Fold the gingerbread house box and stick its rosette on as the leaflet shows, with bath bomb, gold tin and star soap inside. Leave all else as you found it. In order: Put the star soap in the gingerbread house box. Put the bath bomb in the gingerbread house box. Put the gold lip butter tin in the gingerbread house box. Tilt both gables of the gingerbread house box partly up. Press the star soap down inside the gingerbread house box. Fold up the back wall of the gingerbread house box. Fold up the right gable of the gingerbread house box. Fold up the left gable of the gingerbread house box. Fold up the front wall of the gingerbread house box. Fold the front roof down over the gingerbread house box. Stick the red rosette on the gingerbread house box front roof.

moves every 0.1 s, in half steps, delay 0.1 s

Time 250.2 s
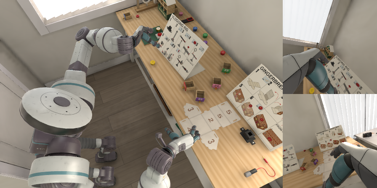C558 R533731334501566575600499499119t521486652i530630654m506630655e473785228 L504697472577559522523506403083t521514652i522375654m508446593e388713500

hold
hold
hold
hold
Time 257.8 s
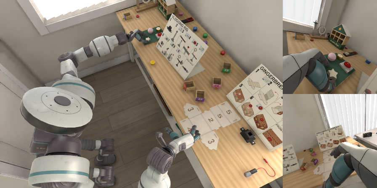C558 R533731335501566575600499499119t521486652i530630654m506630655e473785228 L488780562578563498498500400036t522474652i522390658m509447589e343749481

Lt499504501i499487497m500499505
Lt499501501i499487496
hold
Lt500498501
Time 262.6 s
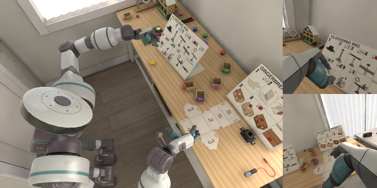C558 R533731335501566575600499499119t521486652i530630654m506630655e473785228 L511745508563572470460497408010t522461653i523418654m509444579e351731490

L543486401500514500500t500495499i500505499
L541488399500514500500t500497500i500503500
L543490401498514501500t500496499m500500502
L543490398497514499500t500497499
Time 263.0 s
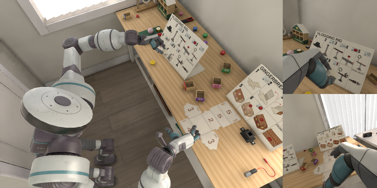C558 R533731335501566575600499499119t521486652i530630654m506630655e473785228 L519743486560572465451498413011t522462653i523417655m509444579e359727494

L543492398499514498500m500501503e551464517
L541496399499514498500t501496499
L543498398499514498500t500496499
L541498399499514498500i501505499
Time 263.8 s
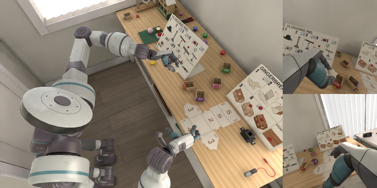C558 R533731335501567575600499499119t521486652i530630654m506630655e473785228 L537742443553571453435497424010t522462653i523417655m509445582e385711500

L543508398499514498500t501496499i501504499
Re501500502 L541512399497514499500e590454491
L541514399497514499500i500504499
L541518402499514498500t500495499i500505499
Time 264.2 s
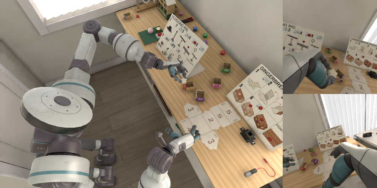C558 R533731335501567575600499499119t521486652i530630654m506630655e473785228 L544743424549570448429497430010t522462653i523417655m509445582e404699499

L543514401498514497500t500494499i500506499m500499499
L540518400498514497500t501493499i501507499m500499498
L540522400498514497500t501494499i501506499
L541526402498514497500t501493498i501507498m500500498
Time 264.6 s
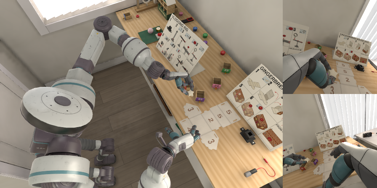C558 R533731335501567575600499499119t521486652i530630654m506630655e473785228 L554748400543569442421498439010t522461653i523418655m509444581e424691494

L542528403496516498500t501492498i501508498e592496462
L542530403496516498500t501491498i501509498
L541534406498516497500
L541536406498518497500
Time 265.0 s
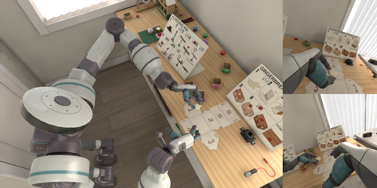C558 R533731335501567575600499499119t521486652i530630654m506630655e473785228 L563754379537567436415498448010t522461653i523418654m509445579e444689486

L540542407498518497500
L540548412495520496500
L536552424494522494500
L527548449494522494500
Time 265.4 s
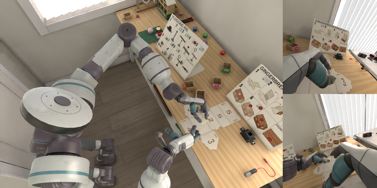C558 R533731335501567575600499499119t521486652i530630654m506630655e473785228 L571763359529565429408498461009t522461653i523418655m509445579e462692475

L516536473495516496500
L507516493
L503502501499502498500t501492498i501508498m500499499
Lt500495499i500505499
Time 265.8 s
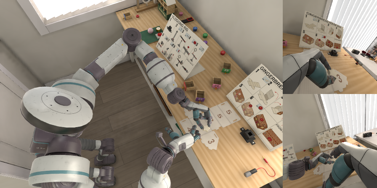C558 R533731335501567575600499499119t521486652i530630654m506630655e473785228 L574770353523562425405499470009t522461653i523418655m509445579e468698471

Lt500497499i500503499m500500501
Lm500501503
hold
Lm500501502
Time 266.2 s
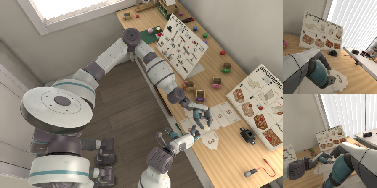C558 R533731335501566575600499499119t521486652i530630654m506630655e473785228 L574769353523562425405500470011t522462653i523417654m509444580e468698471

L501500502
hold
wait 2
L491516501
L484534501
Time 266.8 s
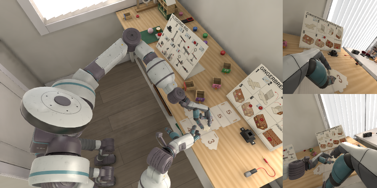C558 R533731335501566575600499499119t521486652i530630654m506630655e473785228 L574769354523562425405500470010t522462653i523417654m509445582e468698471

L482542502t500496499i500505499m500500501
L487538502i500504499
L488532500500502500500
L491530501
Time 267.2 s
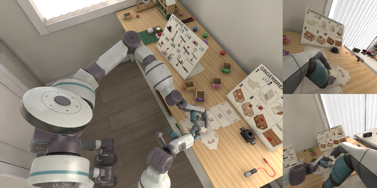C558 R533731335501566575600499499119t521486652i530630654m506630655e473785228 L570778354523562425405500470010t522462653i523417654m509445582e467705472

L496522501
L498520501
L502510499
hold
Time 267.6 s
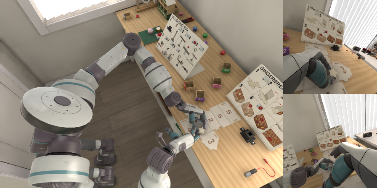C558 R533731335501566575600499499119t521486652i530630654m506630655e473785228 L570782354523562425404500471010t522462653i523417654m509445582e467709473

Lt500495499i501505499
Lt500494499i501506499m500499499
Lt500495499i501505499
L500502500t500498500i500501500m500500499
L500500500t500501500i500499500m500501501
L500498500
L500494500t500501500i500499500
L498484504t500501500i500499500
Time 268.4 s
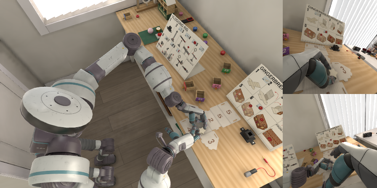C558 R533731335501566575600499499119t521486652i530630654m506630655e473785228 L570782354523562425404500471011t523463653i523416654m509446582e467709473

L497472507t500503500i499497500
L496458512t500509500i499493500m500500503
L495446518500498500500t499513500i498490500m500500506
L487436539504492507500t499515500i499488500m500500507e472440519
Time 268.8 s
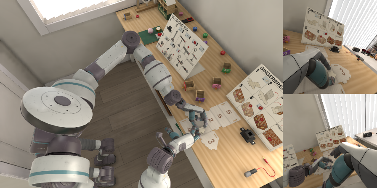C558 R533731335501566575600499499119t521486652i530630654m506630655e473785228 L569777355523562425404500471017t523466653i522413654m509446583e465705474

L479430559507488514500t499514500i499488500m500500506
L474432577508486516500t500513500i500488500m500500504
L469440587507488514500t500512500i500488500
L466450594505488511500t500512500i500489500m500500502
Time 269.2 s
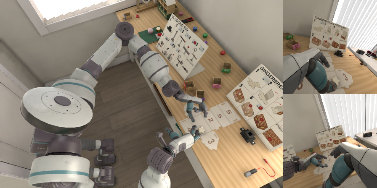C558 R533731335501566575600499499119t521486652i530630654m506630655e473785228 L565763367524567429407494463041t521483653i521398655m509446591e457690479

L466456598504490509500
L465462600504490509500i500497500
L465464600503490508500i501500500
L463468601504490507500i500501500e405506541
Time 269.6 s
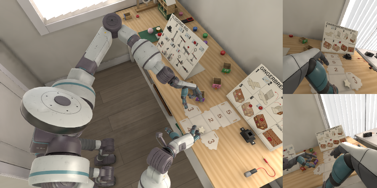C558 R533731335501566575600499499119t521486652i530630654m506630655e473785228 L558754387525570433411489456058t521495653i521387655m509446593e439681487

L462472603504492507500i500501500
L462476603502492506500
L462478603502492506500
L462480603502490506500
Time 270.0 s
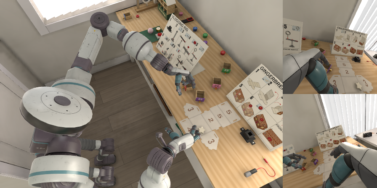C558 R533731335501566575600499499119t521486652i530630654m506630655e473785228 L550748409526572436415486450058t521495653i521388655m509446593e419684495

L463480605502490503500
L462484606502492503500
L462486606501492504500
L462488603501492504500
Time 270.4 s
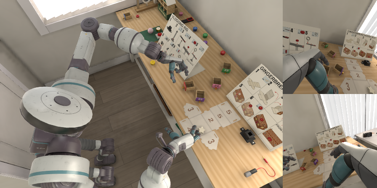C558 R533731335501566575600499499119t521486652i530630654m506630655e473785228 L542743430528573438419485444058t521495653i521388655m509446593e400697499

L462490603501490502500
L461492604501490502500
L459494606501490502500
L459494606501492502500e453560490
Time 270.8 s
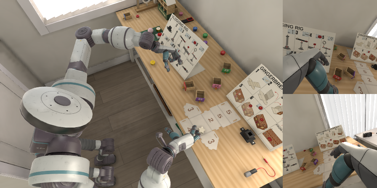C558 R533731335501566575600499499119t521486652i530630654m506630655e473785228 L534741452531574440423483439058t521495653i521388655m509446593e385714500

L461496604501492502500e457550490
L461498604501490502500e462544489
L461498604501490502500
L459502606501490502500
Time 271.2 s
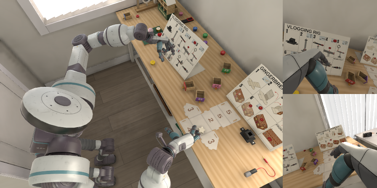C558 R533731335501566575600499499119t521486652i530630654m506630655e473785228 L526740474534574442427483434058t521496653i521388655m509446593e375726497

L459502606501490502500
L459504606501490502500
L460506603502490499500
L460508603502490499500
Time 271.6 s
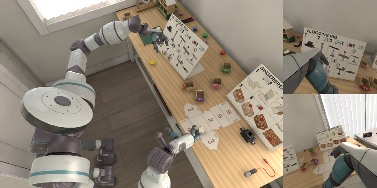C558 R533731335501566575600499499119t521486652i530630654m506630655e473785228 L517740496538574445432482429058t521495653i521388655m509446593e369734495

L460510603502488499500e480516491
L460510603502488499500e484510494
L459514601502488499500e486512493
L460516603502488499500e491514494
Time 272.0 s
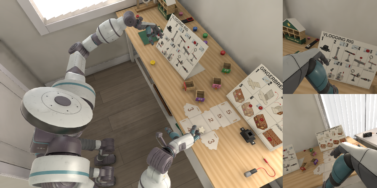C558 R533731335501566575600499499119t521486652i530630654m506630655e473785228 L509742518543574448437483424058t521496653i521388655m509446593e365739493

L461518602502488499500e492508495
L460520600501488497500
L460520600502486496500
L459526601502486496500
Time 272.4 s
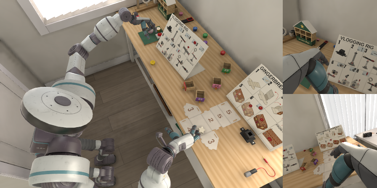C558 R533731335501566575600499499119t521486652i530630654m506630655e473785228 L501745540548573452443485419058t521495653i521388655m509446593e364741492

L459526598504484495500
L461530597504484495500
L461532597504482495500e499504498
L462536596505480492500e499504498
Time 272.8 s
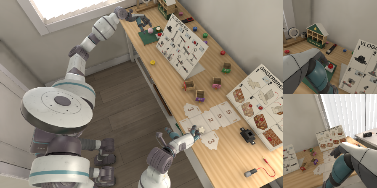C558 R533731335501566575600499499119t521486652i530630654m506630655e473785228 L492750561555572458451488414058t521495653i521388655m509446593e364744491

L464540595505478490500
L467546588507476488500
L471550581508472487500
L484542556510472486500
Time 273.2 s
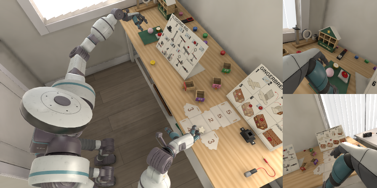C558 R533731335501566575600499499119t521486652i530630654m506630655e473785228 L485758582565569469464493407058t521495653i521388655m509446593e365746490

L494528528508478487500
L501514509506488491500
L503504501
L502502499500498500500
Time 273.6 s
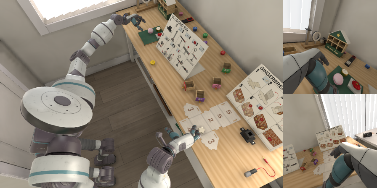C558 R533731335501566575600499499119t521486652i530630654m506630655e473785228 L483764590574565482477499403058t521495653i521388655m509446593e363752487

L500500500
hold
L502500499i500501500
L511510498t500496500i500505500
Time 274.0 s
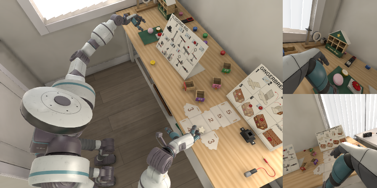C558 R533731335501566575600499499119t521486652i530630654m506630655e473785228 L483765591575564483478500402058t521495653i521388655m509446593e363752487

L522518497501500502500
L528522496t500496500i500505500
L532522494t500496500i500505500e510494505
L529522493t500496500i500505500e510494505
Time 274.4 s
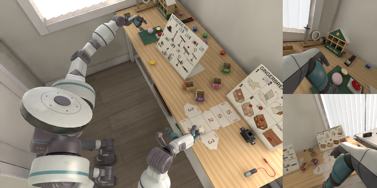C558 R533731335501566575600499499119t521486652i530630654m506630655e473785228 L486767590574565483478500402053t521492653i521393655m509446593e365752488

L527522494t500496500i500505500e512496504
L526522495t500496500i500505500
L526522495t500496500i500505500
L524522494t500496500i500505500
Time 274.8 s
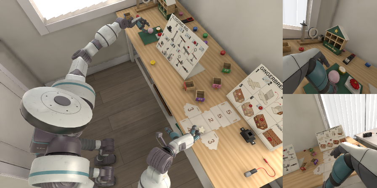C558 R533731335501566575600499499119t521486652i530630654m506630655e473785228 L493772589574565483478500402045t521488653i521399655m509446593e367751489

L523520495t500496500i500505500
L516514495t500496500i500505500
L506504498t500496500i501505500
Lt500496500i501505500
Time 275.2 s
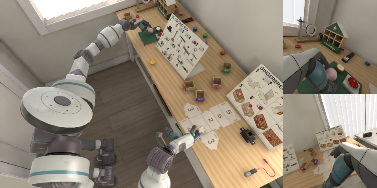C558 R533731335501566575600499499119t521486652i530630654m506630655e473785228 L497776588574565483478500402037t521483653i521405655m509446593e370752489

Lt500496500i501505500
L500500500t500496500i500505500
Lt500495500i500505500
Lt500499500i500501500
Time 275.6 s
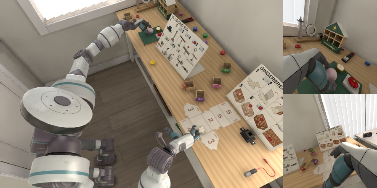C558 R533731335501566575600499499119t521486652i530630654m506630655e473785228 L497776588574565483478500402030t521479653i522411655m509446593e370752489

Lt500496499i500504499m500500499
Lt500492498i501508498m500500496
Lt501489498i502511498
Lt501490499i501510498m500500496
Lt501489499i501510498m500500496
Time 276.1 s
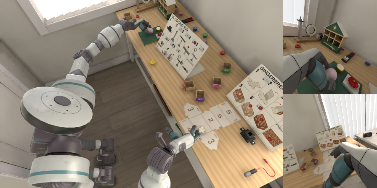C558 R533731335501566575600499499119t521486652i530630654m506630655e473785228 L497776588574565483478500402028t521477653i522412654m509446590e370752489

Lm500500496
Lm500500496
hold
Lm500500496
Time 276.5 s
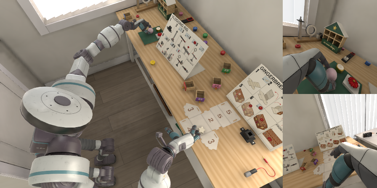C558 R533731335501566575600499499119t521486652i530630654m506630655e473785228 L497776588574565483478500402027t521477653i522412654m509446586e370752489

L499500498
Lm500500496
hold
Lm500499498
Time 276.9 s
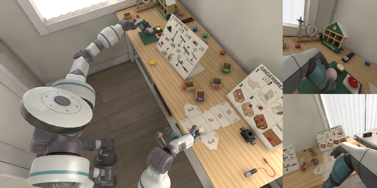C558 R533731335501566575600499499119t521486652i530630654m506630655e473785228 L497776588574565483478500402027t521477653i522412654m509446581e370752489

L500496500
L500490500
L500482500
L500472500
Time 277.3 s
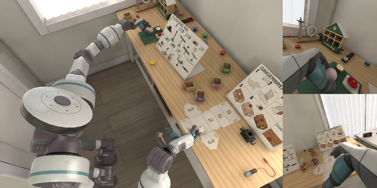C558 R533731335501566575600499499119t521486652i530630654m506630655e473785228 L497775588574565483478500402028t521477653i522412654m509445579e370751489

L500460500
L500450500
L501442487501506497500
L505438461499518491500
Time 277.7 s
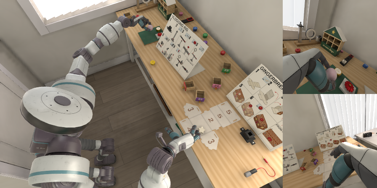C558 R533731335501566575600499499119t521486652i530630654m506630655e473785228 L497768588574565484478500402028t521477653i522412654m509445579e369749490

L508440435498526487500
L513444417498526487500e482524488
L519450409500522488500e480522487
L525454403498520489500e484522487
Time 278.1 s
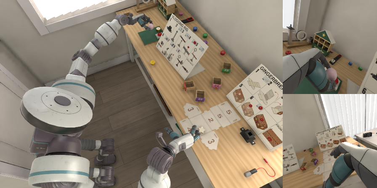C558 R533731335501566575600499499119t521486652i530630654m506630655e473785228 L499754573576559471463502407028t521477653i522412654m509445579e367752488

L526460402496520491500e486522485
L528466400496520491500e490520488
L530472399497518492500
L531476398497518495500
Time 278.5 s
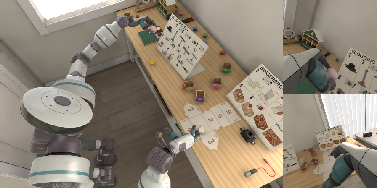C558 R533731335501566575600499499119t521486652i530630654m506630655e473785228 L505746552575554461451504413028t521477653i522412654m509445579e363756485

L532478395497518495500
L533480397496516493500
L535484396497514492500
L535486396497514495500e498506497
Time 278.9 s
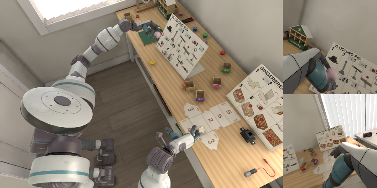C558 R533731335501566575600499499119t521486652i530630654m506630655e473785228 L511741530572550452442505419028t521477653i522412654m509445579e362759484

L535490396498516497500e501498502
L536490398498516497500
L538492397498514497500
L538494397498514497500
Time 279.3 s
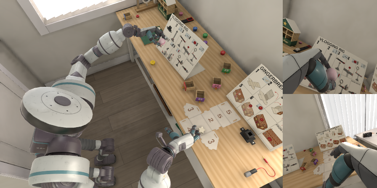C558 R533731335501566575600499499119t521486652i530630654m506630655e473785228 L519739508568548444434506425028t521477653i522412654m509445579e363760483

L536496398498514497500
L537498399498514497500e515490509
L539500398498512497500e518484512
L539500396499512498500
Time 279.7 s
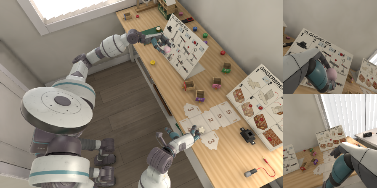C558 R533731335501566575600499499119t521486652i530630654m506630655e473785228 L525739488564546438428506431028t521477653i522412654m509445579e366759484

L538502397499514498500
L539504398499514498500
L540508400499512498500
L540508397499512498500
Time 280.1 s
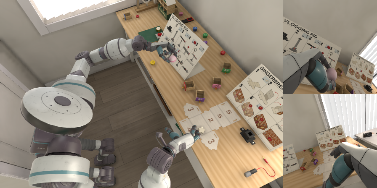C558 R533731335501567575600499499119t521486652i530630654m506630655e473785228 L534740464558545432422507438028t521477653i522412654m509445579e371755488

L540510397500512500500e545464521
L540510397500512500500e552458521
L538510404500512500500
L535510415500510500500e554460517
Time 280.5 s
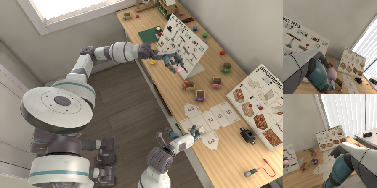C558 R533731335501567575600499499119t521486652i530630654m506630655e473785228 L542742445552545428417507444028t521477653i522412654m509445579e381748492

L532512424500510500500e554474510
L531512427500510500500e557510496
L531514427500510500500e560556478
L533516423501510502500
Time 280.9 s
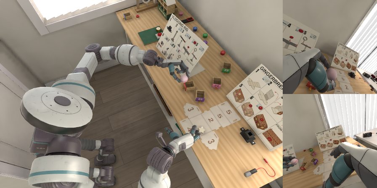C558 R533731335501567575600499499119t521486652i530630654m506630655e473785228 L549745426546545424413506451028t521477653i522412654m509445579e393744494

L539518413501510502500
L542518403502512503500
L543522398504512502500
L541524399504512502500
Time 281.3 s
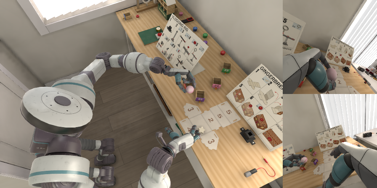C558 R533731335501567575600499499119t521486652i530630654m506630655e473785228 L556748410540547421410505458028t521477653i522412654m509445579e409759486

L543528401505514504500
L542530403505514504500
L542532403508514505500
L542536403509516506500
